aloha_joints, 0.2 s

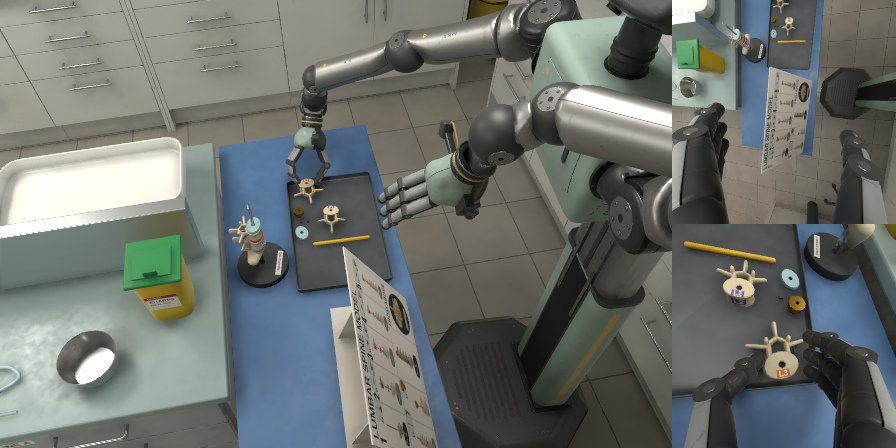R joints 60 38 -98 21 -49 58 77, 597 -401 52, 20 66 -72, 96 2 29, 43, tips 0 -31 145, 23 29 146, 0 29 147, -23 30 146. L joints 1 142 34 138 -34 38 -172, 393 145 541, 25 -26 -93, -97 -4 -25, 126, tips 0 76 145, 23 -74 147, 0 -74 147, -23 -74 147. Torso joints 935. Base. Camera 572 718 1274, -3 -61 -79, -99 10 -4
[0.010, 2.480, 0.602, 2.402, -0.598, 0.655, -3.008, 1.00, 0.000, 0.076, 0.145, 0.023, -0.074, 0.147, 0.000, -0.074, 0.147, -0.023, -0.074, 0.147, 1.040, 0.658, -1.710, 0.370, -0.847, 1.008, 1.347, 0.34, 0.000, -0.031, 0.145, 0.023, 0.029, 0.146, 0.000, 0.029, 0.147, -0.023, 0.030, 0.146, 0.935, 0.000, 0.000, 0.000]

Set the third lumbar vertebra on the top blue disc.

[0.010, 2.479, 0.602, 2.402, -0.598, 0.655, -3.008, 1.00, 0.000, 0.076, 0.145, 0.023, -0.074, 0.147, 0.000, -0.074, 0.147, -0.023, -0.074, 0.147, 1.025, 0.631, -1.754, 0.331, -0.779, 1.049, 1.396, 0.34, 0.000, -0.032, 0.145, 0.023, 0.029, 0.146, 0.000, 0.029, 0.147, -0.023, 0.030, 0.146, 0.935, 0.000, 0.000, 0.000]
